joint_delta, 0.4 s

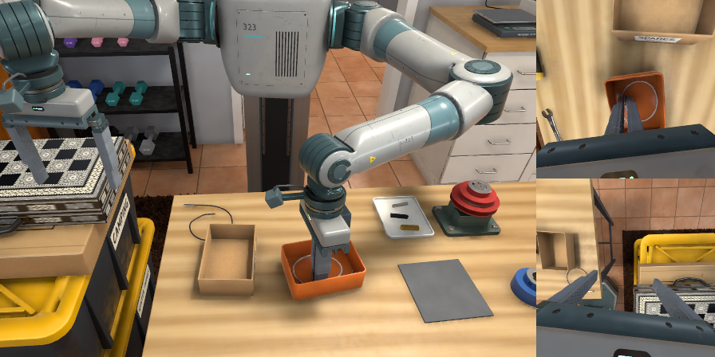R joints 108 42 -95 86 -78 98 -136, 659 -297 1048, 0 0 -100, 0 -100 0, 128. L joints 92 28 -97 88 85 -83 -11, 697 149 868, 11 4 -99, -94 -32 -12, 8. Torso joints 639. Camera 1161 100 1475, -78 -8 -62, -11 99 0

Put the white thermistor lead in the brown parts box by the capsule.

L510500506500508489499497
